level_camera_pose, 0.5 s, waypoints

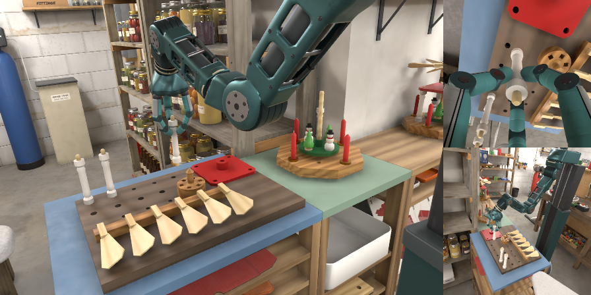R -140 246 781, 0 100 0, 35 0 -94, 12, tips 0 -15 151, 12 7 151, -12 7 151. Base. Camera 1213, -2 36 93, 100 6 0
R465562445500600500535500406012t500500500i500500500m500500500 B500500500

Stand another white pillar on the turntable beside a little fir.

R494558456500600500507500400000t500517490i476486483m523487483
